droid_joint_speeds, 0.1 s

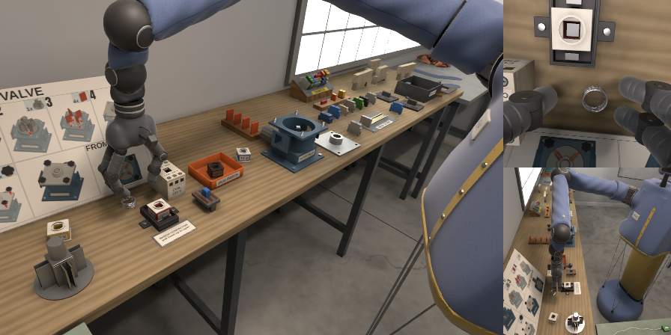R joints 106 13 -115 90 -69 15 101, 806 36 936, 0 0 -100, 41 91 0, 55, tips 0 -39 176, 15 38 178, -15 38 178. Torso joints 693. Base. Camera 364 575 1424, 24 -81 -54, -93 -34 10

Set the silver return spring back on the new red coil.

[-0.10, -0.06, -0.08, -0.24, 0.07, 0.00, -0.16, 0.64, 0.000, 0.000, 0.000, 0.000, 0.000, 0.000, 0.000, 0.000, 0.000, 0.002, 0.000, 0.000, 0.00]
